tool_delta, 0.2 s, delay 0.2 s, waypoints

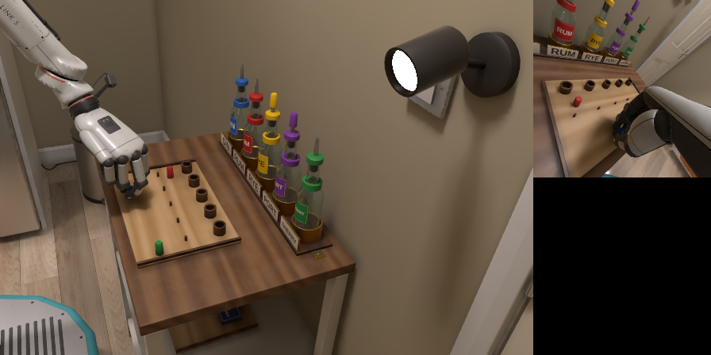R -283 648 886, 0 100 -2, 85 -2 -52, 4, tips 21 52 176, 35 78 179, 9 78 178, -14 57 90, -30 56 81. Base. Camera 690, 3 56 83, 100 -5 0

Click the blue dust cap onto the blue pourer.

R576513419500500500496t502518494i497489496m499492497r499502491l500502494 B501500500
